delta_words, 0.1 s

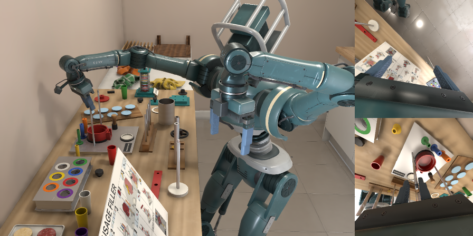R -364 614 1386, 25 94 22, -68 1 74, 24. L 133 437 788, 0 100 0, 53 0 -85, 110. Base. Camera 826, 0 43 90, 100 -1 0

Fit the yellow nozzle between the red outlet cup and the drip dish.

R left 1 down 10 near 9 tipaway 1 ccw 9 tipright 1 L right 0 B500500500
